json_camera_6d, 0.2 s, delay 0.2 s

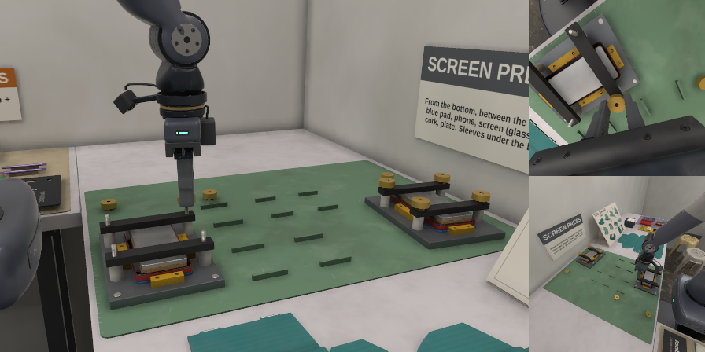R -116 27 701, -1 95 31, -14 -31 94, 25. Base. Camera 320, 1 -95 -31
{"arm": {"position": [-0.116, 0.027, 0.701], "rotation": [-0.991, 0.038, -0.132, -0.137, -0.309, 0.941], "gripper": 0.025}, "base": [0.000, 0.000, 0.000]}

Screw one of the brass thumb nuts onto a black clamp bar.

{"arm": {"position": [-0.116, 0.036, 0.704], "rotation": [-0.984, -0.059, 0.166, 0.176, -0.304, 0.936], "gripper": 0.023}, "base": [0.000, 0.000, 0.000]}
